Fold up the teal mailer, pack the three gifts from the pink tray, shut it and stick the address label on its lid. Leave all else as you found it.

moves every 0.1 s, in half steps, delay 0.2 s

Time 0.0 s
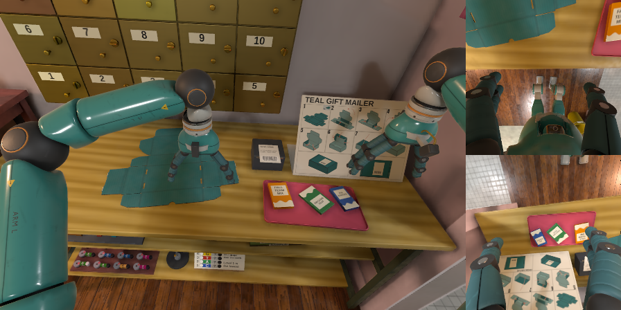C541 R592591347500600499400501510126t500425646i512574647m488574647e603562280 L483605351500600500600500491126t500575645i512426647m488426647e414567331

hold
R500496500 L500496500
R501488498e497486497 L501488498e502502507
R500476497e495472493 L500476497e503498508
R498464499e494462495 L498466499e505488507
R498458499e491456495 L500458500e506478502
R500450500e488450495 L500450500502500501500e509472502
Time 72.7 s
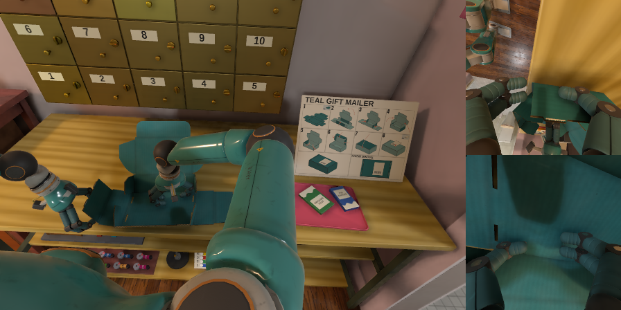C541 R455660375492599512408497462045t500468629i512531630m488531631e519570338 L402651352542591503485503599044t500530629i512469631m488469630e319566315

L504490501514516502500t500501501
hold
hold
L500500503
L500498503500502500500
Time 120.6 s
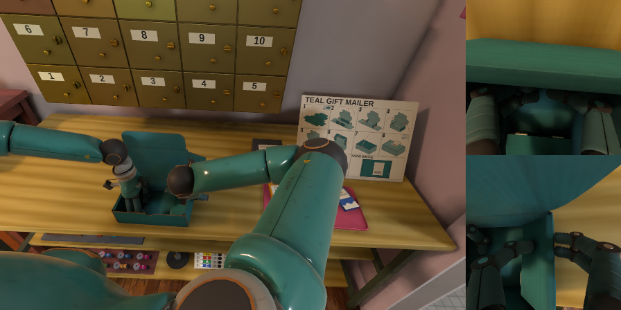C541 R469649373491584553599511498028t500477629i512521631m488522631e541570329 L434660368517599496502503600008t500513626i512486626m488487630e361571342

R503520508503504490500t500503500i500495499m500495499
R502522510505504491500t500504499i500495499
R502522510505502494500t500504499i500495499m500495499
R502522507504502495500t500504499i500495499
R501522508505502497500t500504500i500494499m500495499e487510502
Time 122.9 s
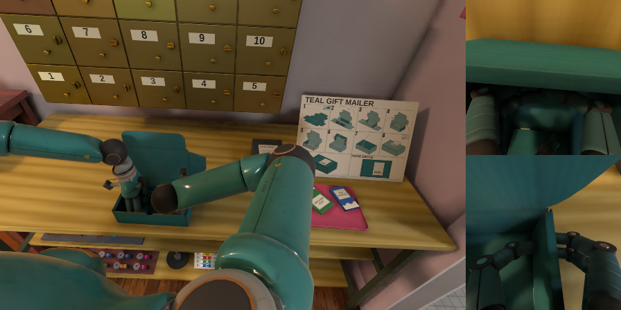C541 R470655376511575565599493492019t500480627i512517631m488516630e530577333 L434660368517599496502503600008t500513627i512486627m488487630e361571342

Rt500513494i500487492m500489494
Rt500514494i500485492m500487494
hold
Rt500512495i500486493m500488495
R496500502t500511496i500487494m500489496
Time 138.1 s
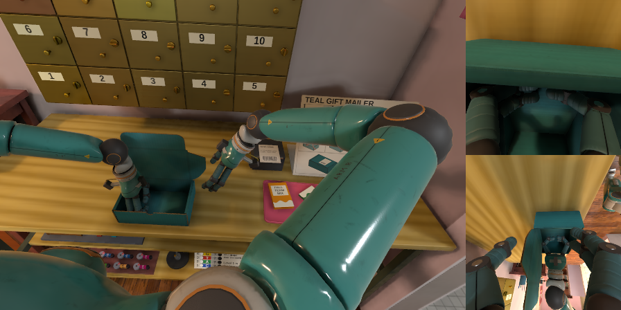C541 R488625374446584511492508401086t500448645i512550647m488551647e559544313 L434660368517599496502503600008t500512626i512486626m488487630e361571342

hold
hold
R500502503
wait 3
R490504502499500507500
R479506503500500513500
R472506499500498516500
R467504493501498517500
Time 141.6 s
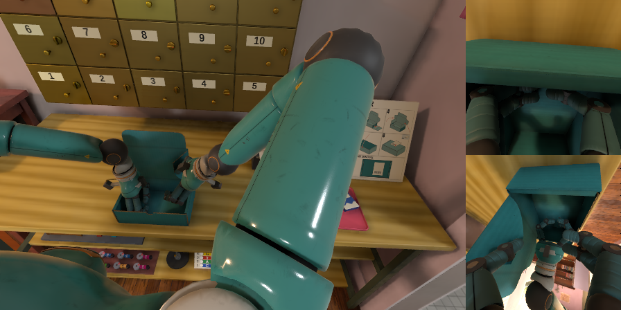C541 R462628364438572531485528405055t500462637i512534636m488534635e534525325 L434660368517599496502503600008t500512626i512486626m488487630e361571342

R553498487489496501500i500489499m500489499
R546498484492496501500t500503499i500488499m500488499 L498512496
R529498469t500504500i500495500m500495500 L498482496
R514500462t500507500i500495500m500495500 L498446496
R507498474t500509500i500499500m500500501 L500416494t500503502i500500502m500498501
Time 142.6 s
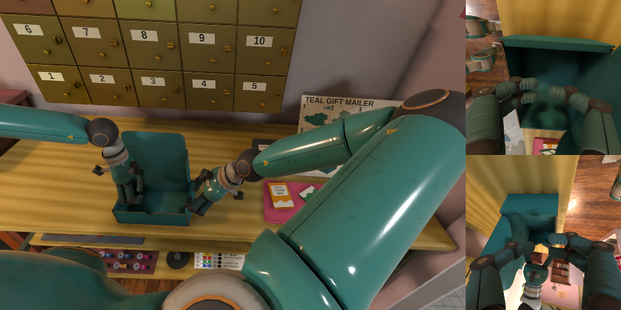C541 R476627353437574523488520403018t500479629i512514630m488515630e561536308 L434640364517598497502503600012t500516629i512485630m488486630e357560341

Rt500508496i500493497m500493497
Rt500501500i500500501m500501500
R498502499498500499500i500502501m500502501 L498500499t500504500i500496500m500496500
R493506496493500489500e472476523 L488498495t500512500i500488500m500487500
R484510494490498478500t500499501e444456541 L475496495t500518503i500480505m500480505e490496497
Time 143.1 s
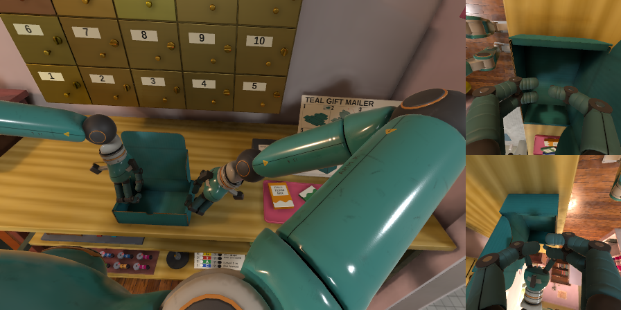C541 R476627353437574523488519403009t500486628i512512630m488512629e560536308 L433638363517599497502503600013t500516629i512485630m488486631e356559341

R475514492484498463500e418448556 L458494493t500518509i500475516m500475516e464488487
R469522490479498453500e403460564 L445494490t500525515i500479514m500479514
R465520491478498449500e397478565 L443488490t500520512i500487508m500487508
R461520490478500452500 L444490489i500491503m500491503
R448520493481500460500 L444494489
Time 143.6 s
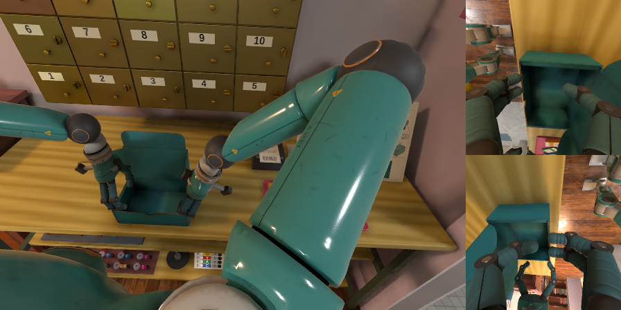C541 R471631351462592510494509401013t500484630i512514630m488514630e544526319 L424636362517599497502503600070t500544642i512456645m488456645e348556338

R436516498488498471500 L443490490
R431512501493498484500 L441490492i500498500
R432510505 L443488493500498500500
R439512516 L446486504502500494500
R447518525 L452482516503500487500
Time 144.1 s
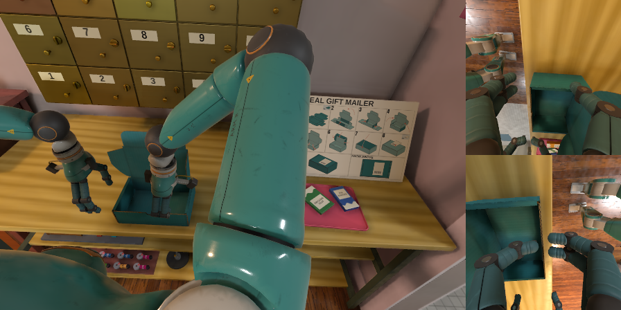C541 R455636350489599498496497400013t500484630i512514630m488514630e516526333 L408633359517598497502503600085t500552645i512450647m488449647e335553330

R463522537 L464480535506500481500
R482528545 L480482548507500477500
R494532550 L493482554508500475500
R501536545 L497484556508500475500
R503542537 L504484554509500474500
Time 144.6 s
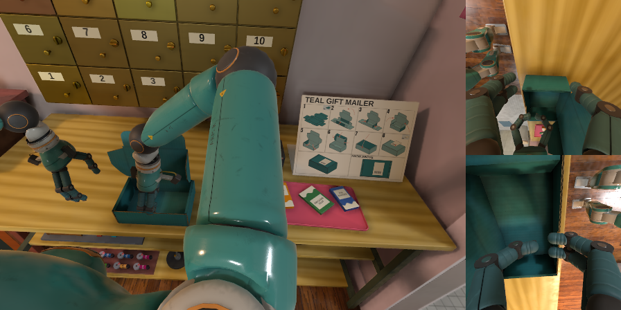C541 R445642359489599498496497400013t500484630i512514630m488514630e505535337 L398628367532595501502498600085t500552645i512449646m488449647e324552321

R502552525 L508486546508500472500
R501556517 L512492529504500477500
R500554513 L516498511502500486500
R501546508 L511500502501500493500
R502536501 L506500500
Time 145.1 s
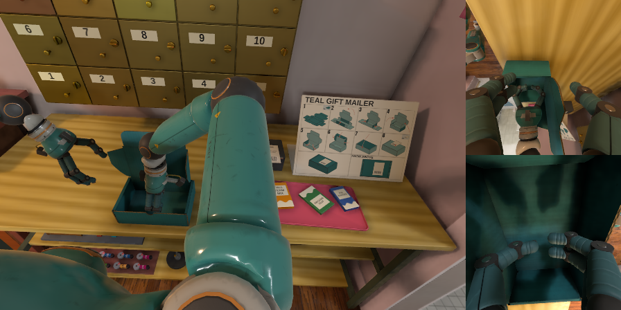C541 R445655367489599498496497400013t500484630i512514630m488514630e503548340 L401625379553585506501492600085t500552645i512449646m488449647e322557319

R500524500
R500518500
R501518498
R501518498499500502500i500501503
Rt500499502
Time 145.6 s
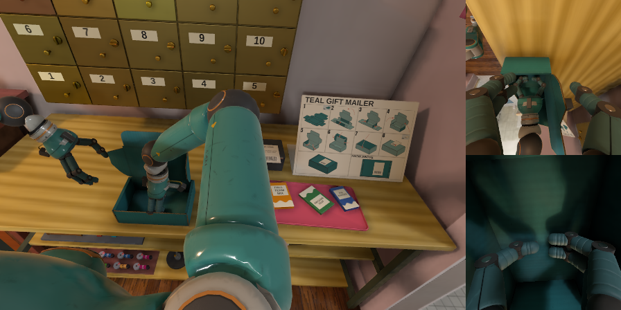C541 R445660368488599499496498400012t500485628i512514628m488514630e501553341 L402624378554584507501492600085t500552645i512449646m488449647e323558320

Rt500498503i500501504
hold
Ri500501505
Rt500498504i500501506
Ri500502506 L499498504
Ri500502506
Rt500497504
hold
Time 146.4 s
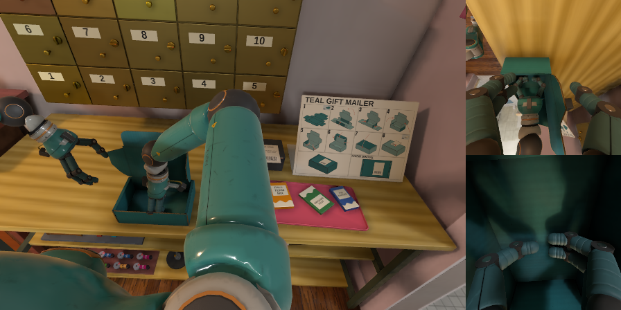C541 R445660368488599498496498400012t500485629i512514629m488514630e501553341 L402624379554584507501492600085t500552645i512449646m488449647e323558320

Ri500503506
L506500502500500497500
L516500503499500492500
Rt500496504i500504507 L527502499500500487500e503506503
L536502494499500483500
L531500485500502484500
Ri500505507 L515502473502500491500
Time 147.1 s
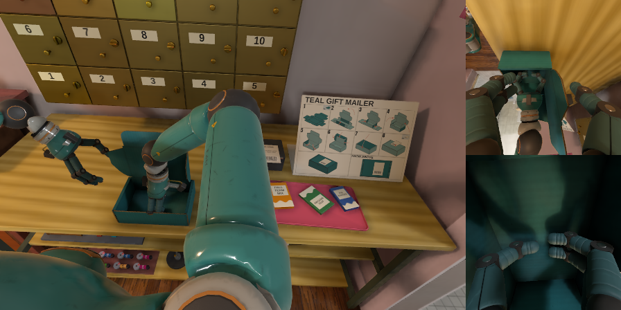C541 R445660368488599498496498400012t500485629i512514630m488514630e501553341 L406624378560580507500491600085t500552645i512449646m488449647e323559320

L503502463504498498500
Rt500496504i500506507 L502506457506498500500
L514508456508496499500
L529506459511496499500
Rt500495504i500507507 L543502468513496500500t500497501
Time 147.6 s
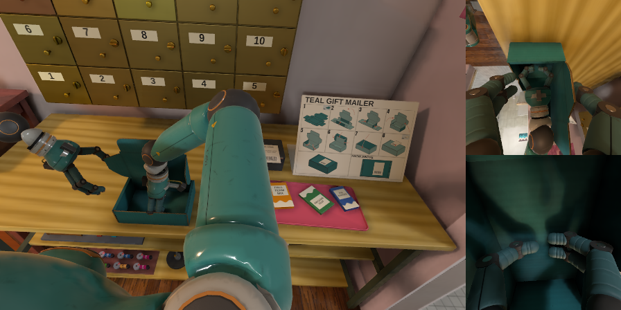C541 R445660368488599498496498400012t500485629i512513630m488514630e501553341 L410625369564576511498488599087t500554645i512449646m488449647e319559316

L554500480511498499500t500496501
L559500495513498498500t500495501
Ri500508508 L559500511513498498500e533504536
L557502523511500499500t500495500
L551504536511498499500
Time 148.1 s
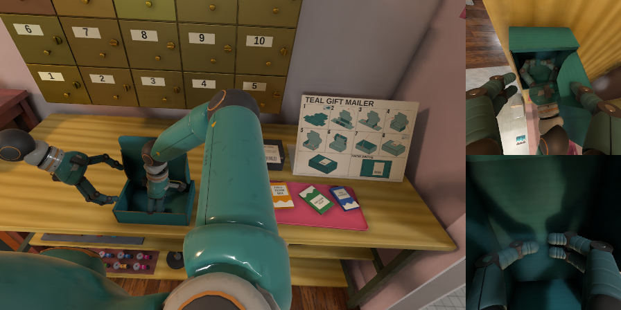C541 R445660368488599498496498400012t500485629i512513630m488514630e501553341 L422625364564574522493476597086t500553646i512449646m488449647e321557317

Ri500509508 L538506538508498499500
Rt500494504 L524508534506498500500t500501500
Ri500510508 L512506523t500502500
L505504512t500503500
Lt500504500
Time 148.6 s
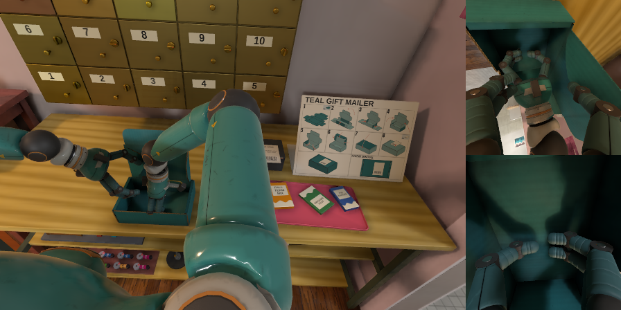C541 R445660368488599498496498400012t500485629i512513630m488514630e501553341 L432626371564571529491469595081t500548646i512449646m488449647e329561326

Ri500511508 Lt500504500
Lt500505500
L495500496t500505500
L487500484497502500500t500505500
Rt500493504i500512508 L477500472494502500500
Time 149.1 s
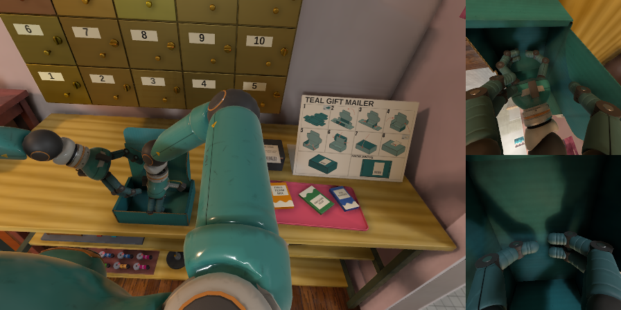C541 R445660368488599498496498400012t500485629i512514630m488514630e501553341 L432627372564571529491469595083t500550646i512449646m488449647e330561326

Ri500512509 L466498463492504501500
L452498467489504501500
L441496483486504501500
R501516498 L434492488487504500500e464472459
R501506498i500513509 L427488477492504501500t500499500
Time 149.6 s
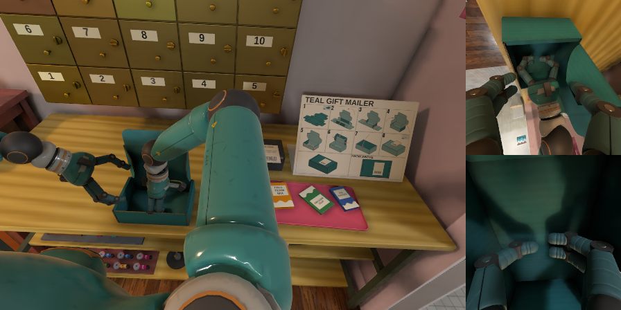C541 R445660368488599498496498400013t500484630i512514630m488514630e501553341 L423626363564573523494475597087t500554646i512449646m488449647e323558320

R501480498 L433486471494502500500t500498500
R500440497500500500500t500495503e509450492 L451486474
R499410489t500500499i500503500e513426488 L473494482
R498404472t500506496i500512501m500499499 L491498492
R497424448t500515491i500503500m500493497 L498506496
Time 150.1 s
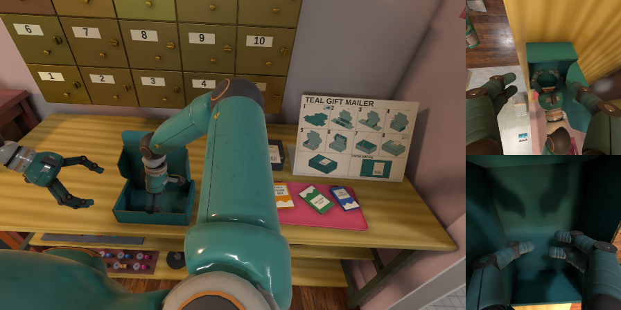C541 R445651367488599498496498400024t500479633i512525639m488514630e503548340 L407622357564574517496481598086t500553646i512449646m488449647e313552307

R497438426t500520488i500494498m500488494 L500502500
R498458422t500517489i500486495m500487493
R498472438t500510494i500488495
R498484462t500504498i500491490m500495498
R500494484t500487506i500496496m500510506
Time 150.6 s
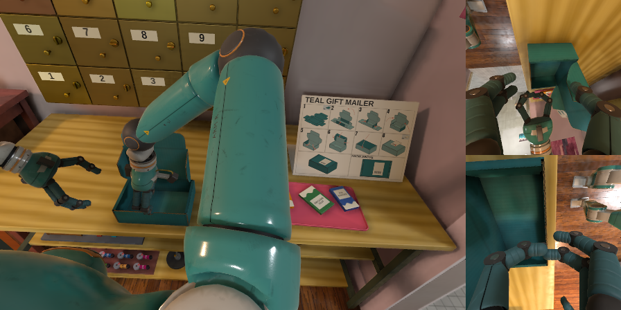C541 R445633351488599499496498400000t500497622i512520635m488505625e506528335 L406622357564575517496481598086t500553646i512449646m488449647e312551305

Rt500486507
hold
hold
hold
hold
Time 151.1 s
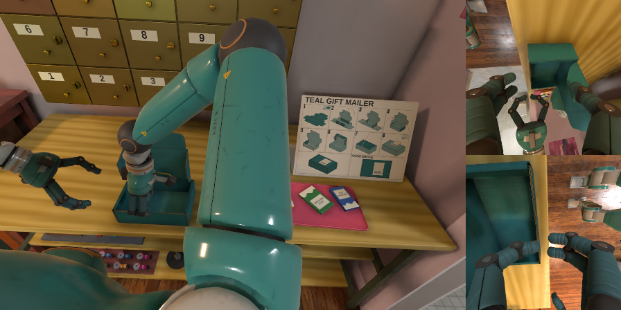C541 R445632348488599498496498400012t500485629i512515630m488513630e506525333 L406622357564575517496481598086t500553646i512449646m488449647e312551305

L498502499
L500504497
hold
L500502500
hold
R501500498500498500500 L499500502499500502500t500496500i500505500m500503500
R511488502501490498500 L492500501498500506500t500489495i500512493m500511494
R523474507501478498500 L482502503497500510500t500489494i500512492m500511493
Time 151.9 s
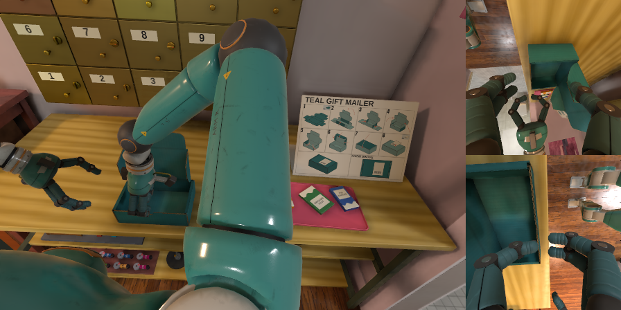C541 R445632348488599498496498400013t500484629i512515630m488514630e506525334 L406623357564575517496481598086t500553646i512449646m488449647e312551305

R539458510503464500500 L471502507497500516500t500491493i500514485m500513487
R551448512503454497500 L462504510496500520500t500493492i500505493m500508490
R555442513503450497500 L458504509493500523500i500504493m500504493
R553440511503448497500 L458504509493500523500i500502497m500503496
R555440513503448497500e552480470 L460504510495500525500t500499498
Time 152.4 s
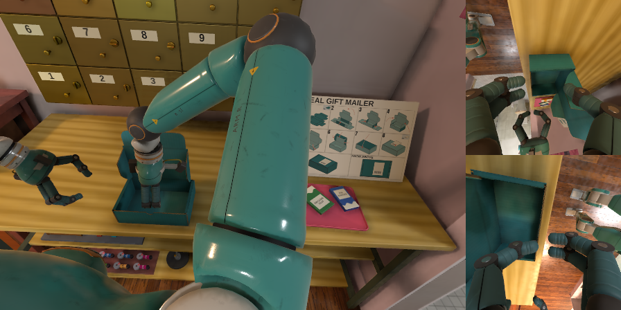C541 R453623350490599497521500402013t500484629i512515630m488514630e517522331 L400623358555582515498484599055t500539638i512467634m488466635e312549305

R554442514503448497500 L458504509495502525500t500499497
R554442514503448497500 L458504509493502523500t500498496
R555442513503448497500 L461506509493500523500t500497498m500499500
R555440513505448497500 L461504509493500523500t500498501i500503499m500503499
R555442513505448497500 L458504509493500523500t500500501i500501500m500500499
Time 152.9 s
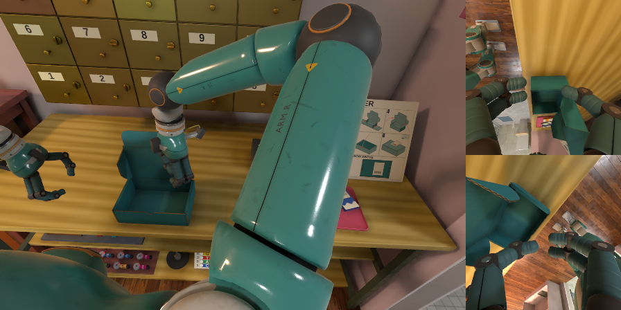C541 R468607353494600496565501424013t500484629i512515630m488514631e532519323 L388625360536593509502490599048t500535631i512469631m488469631e314547306

R555442513503448497500 L458504509495500525500t500499499i500501500m500501499
R555442513501448496500 L460506510495500525500t500499498i500499500m500499500e511492515
R552442513503448497500 L460506510493500523500i500499500e513492516
R551444512503450497500 L461504509495500522500
R543454511503458497500 L468504507497500519500
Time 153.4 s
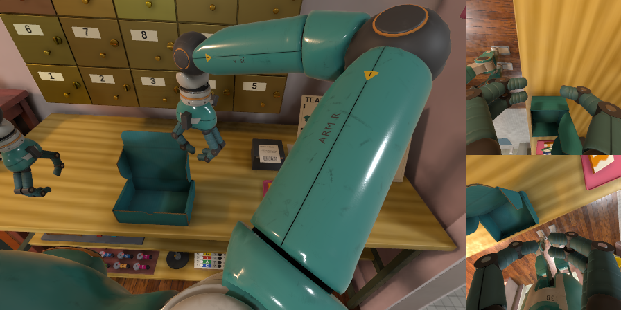C541 R483590357498600498593501463013t500484629i512515630m488514631e543517314 L376626362515599504503496600045t500532630i512470630m488470630e316546310

R530466508503470497500e511492484 L478504505497500513500
R516482503501484498500 L487502502498500509500
hold
hold
hold
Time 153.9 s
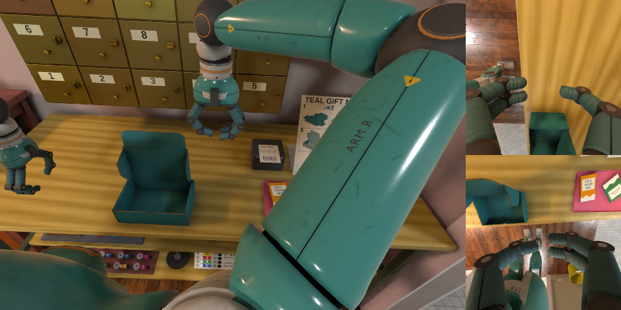C541 R493579359500600500600500496013t500484629i512515630m488514631e548516309 L368627364500600500504500600045t500532630i512469630m488469630e318545312

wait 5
Rt500498503i500502503m500503503
Rt500486512i500514512m500515512
Rt500465518i500536518m500536518
Rt500449513i500548513m500548513
Rt500459505i500543504m500543504
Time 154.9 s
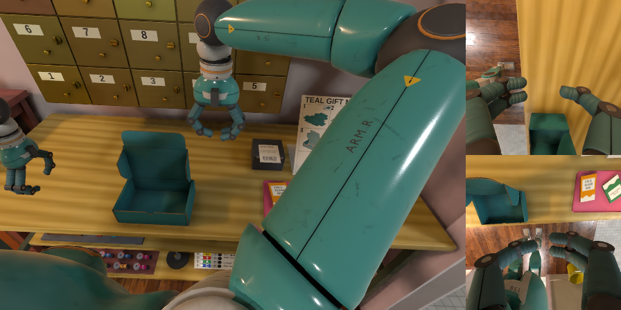C541 R493579359500600500600500496021t500480634i512519635m488518635e548516309 L368627364500600500504500600045t500532630i512469630m488469630e318545313

Rt500476498m500526498
Rt500488497i500513498m500513498
Rt500494498i500505499m500505499
hold
hold
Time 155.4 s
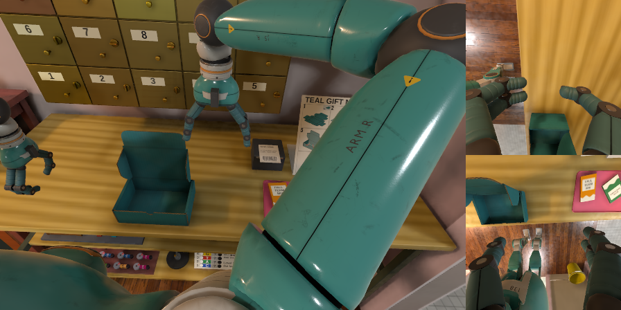C541 R493579359500600500600500496126t500428646i512572647m488572647e548516309 L368627364500600500504500600045t500532630i512469630m488469630e318545313

B500498500
B500494502
B500488504
R503500500 B499481506
B499475508
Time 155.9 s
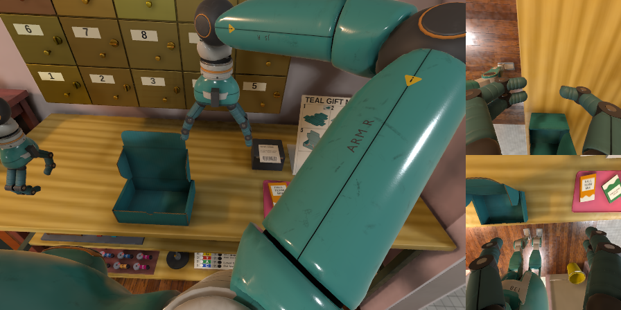C541 R493579359500600500600500496126t500425645i512574647m488574647e549516309 L369627364500600500503500600045t500532630i512469630m488469630e319545312

L503498500 B499471509
B500469510
B500467511
B499466511
B499466511
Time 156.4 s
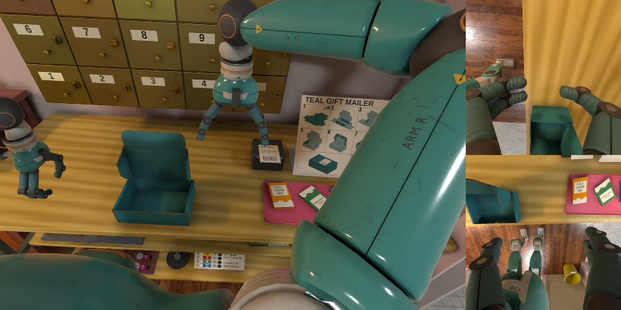C541 R504579360500600500600500499126t500425645i512574647m488574647e561516312 L379627361500600500500500600045t500532630i512469630m488469630e331545308

B500468510
B500471510
B499476508
B499481506
B500487504
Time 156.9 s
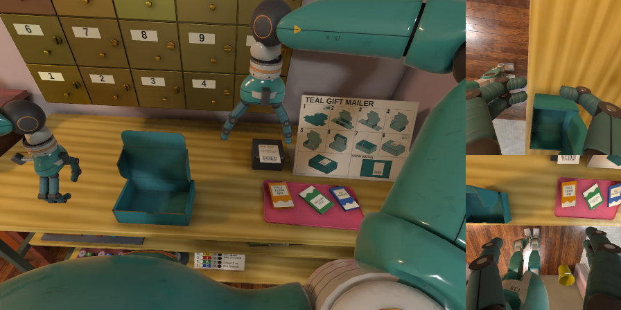C541 R517579362500600500600500503126t500425645i512574647m488574647e576516316 L392627358499600500496500600045t500532630i512469630m488469630e346545303

B500493503
hold
hold
hold
hold
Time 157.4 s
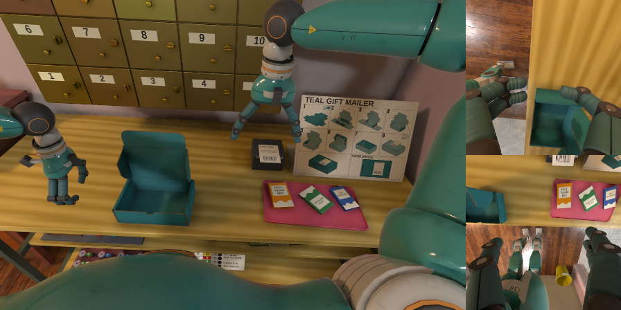C541 R522579363500600500600500505126t500425645i512574647m488574647e581516318 L397627356499600500495500600045t500532630i512469630m488469630e352545301

hold
hold
hold
R519518503500494500500t500505500i500496500m500496500
R540540508500488500500t500513500i500488500m500488500
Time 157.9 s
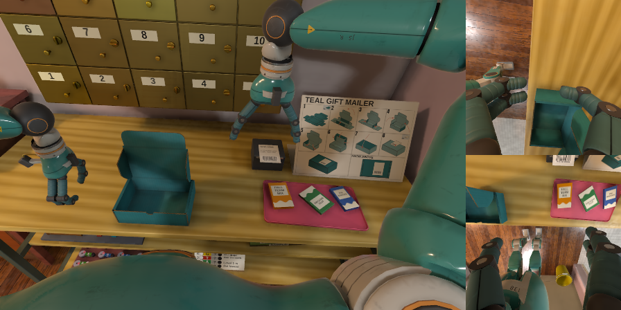C541 R522579362500600500600500505126t500425645i512574647m488574647e581516317 L397627356500600500495500600045t500532630i512469630m488469630e352545301

R565564513500482500500t500512500
R582580518500476500500t500510500i500490499m500490499
R589586519500474500500t500507500i500490499m500490499
R591586517500474500500t500506500i500489500m500489500e541540480
R591588517500474500500t500505500i500495500m500495500e534536482
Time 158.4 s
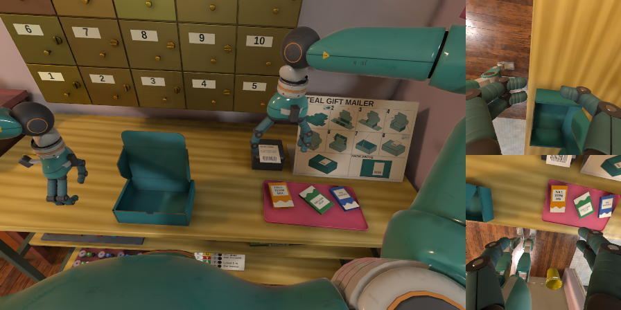C541 R534592365500600500598500518106t500438646i512561647m488561647e589523315 L397627356500600500495500600045t500532630i512469630m488469630e352545301

R588588517502474501500t500506500i500495500m500495500e530536484
R588586517503474500500t500501500i500499500m500499500e523532488
R589586519501474498500t500505501i500491500m500492500
R589586519500474500500t500500499i500498500m500498500
R586586516500474500500t500503500i500497500m500498500
